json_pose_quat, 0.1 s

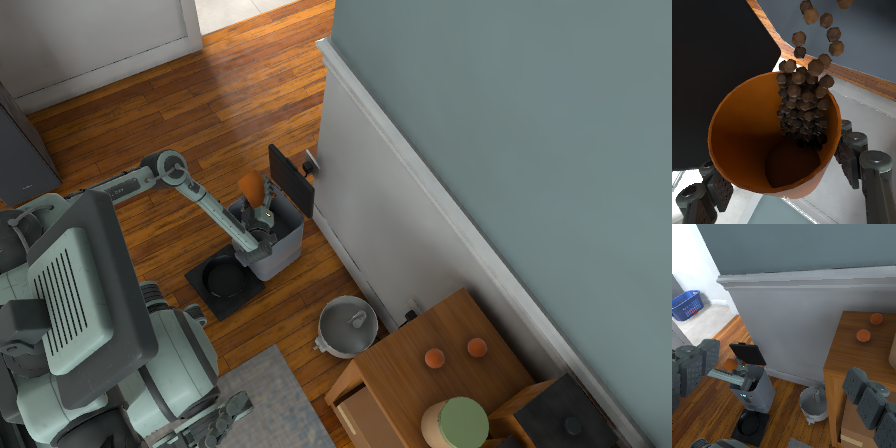R 314 -301 1001, 80 48 -37, 32 -85 -41, 116. L 614 337 411, 45 85 -29, -74 17 -65, 73. Camera 296 -342 1757, 31 31 -90, 84 -54 10
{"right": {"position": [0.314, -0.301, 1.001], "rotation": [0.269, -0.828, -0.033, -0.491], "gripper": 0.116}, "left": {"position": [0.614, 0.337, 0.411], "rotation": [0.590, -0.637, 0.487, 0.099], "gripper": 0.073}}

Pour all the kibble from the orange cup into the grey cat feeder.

{"left": {"position": [0.615, 0.331, 0.414], "rotation": [0.615, -0.607, 0.488, 0.123], "gripper": 0.070}}
